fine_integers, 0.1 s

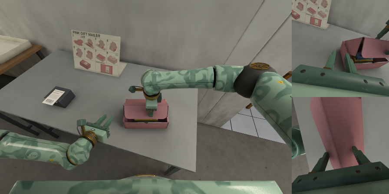R 445 -24 937, 9 -1 -100, 100 0 9, 74. L 396 191 916, 89 -29 -35, -29 -96 6, 28. Base. Head 0 52. Camera 116 1 1447, 62 0 -79, 0 -100 0
44468,-2391,93748,21755,21647,938,7356,39559,19121,91635,24044,-3066,16466,2839,0,0,0,6,9075

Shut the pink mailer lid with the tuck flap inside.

44474,-2547,92682,21024,20915,2331,6385,39634,19137,91637,24032,-3075,16462,2839,5,1,0,2,9074
